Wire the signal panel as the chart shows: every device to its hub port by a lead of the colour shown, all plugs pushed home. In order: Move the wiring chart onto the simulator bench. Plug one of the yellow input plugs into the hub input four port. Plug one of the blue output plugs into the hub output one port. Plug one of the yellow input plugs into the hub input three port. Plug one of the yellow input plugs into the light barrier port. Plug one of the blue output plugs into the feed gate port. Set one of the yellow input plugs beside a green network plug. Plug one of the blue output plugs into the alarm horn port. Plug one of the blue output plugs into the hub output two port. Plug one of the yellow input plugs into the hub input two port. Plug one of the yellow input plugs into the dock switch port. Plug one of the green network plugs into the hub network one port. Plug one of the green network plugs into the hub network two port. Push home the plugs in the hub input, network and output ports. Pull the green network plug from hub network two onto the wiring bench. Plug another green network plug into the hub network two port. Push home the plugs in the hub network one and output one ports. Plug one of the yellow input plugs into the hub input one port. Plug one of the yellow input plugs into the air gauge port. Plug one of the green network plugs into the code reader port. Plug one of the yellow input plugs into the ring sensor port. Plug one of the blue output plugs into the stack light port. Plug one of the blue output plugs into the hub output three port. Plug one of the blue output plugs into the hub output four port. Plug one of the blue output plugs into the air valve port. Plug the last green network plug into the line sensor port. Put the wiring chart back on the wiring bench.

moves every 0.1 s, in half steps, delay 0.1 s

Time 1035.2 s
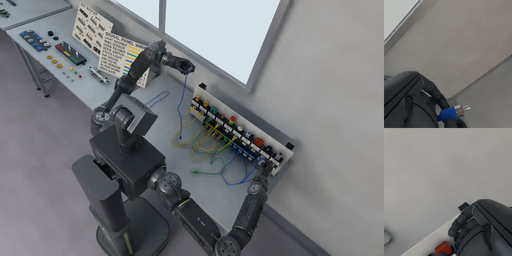C552 R612749400479526594598500522013t514521590i514558592m505536563r491534555l482533550e554733294 L518682465546505411413483454003t514471590i515449591m506462553r492464546l482464542e439742497

hold
hold
hold
hold
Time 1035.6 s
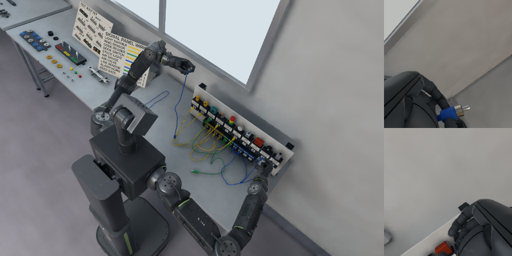C552 R612749400479526594598500522013t514521590i514558592m505536563r491534555l482533550e554733294 L518682465546505411413483454003t514471590i515449591m506462553r492464546l482464542e439742497

hold
hold
hold
hold
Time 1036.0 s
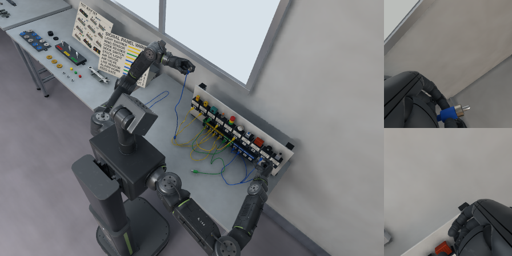C552 R612749400479526594598500522013t514521590i514558592m505536563r491534555l482533550e554733294 L518682465546505411413483454003t514471590i515449591m506462553r492464546l482464542e439742497

hold
Lt501495497
hold
hold
